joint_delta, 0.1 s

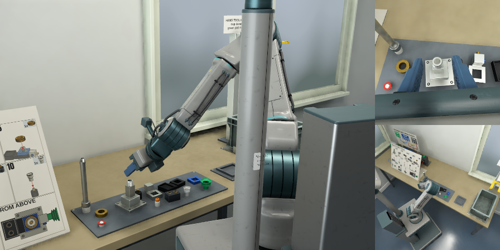R joints 23 39 72 144 -133 48 -58, 437 269 132, 64 38 -67, 51 -86 0, 44. Torso joints 499. Base. Camera -665 463 610, 91 -30 -29, -31 -95 1

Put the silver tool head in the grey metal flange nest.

R491513492502484512506500 B500500500
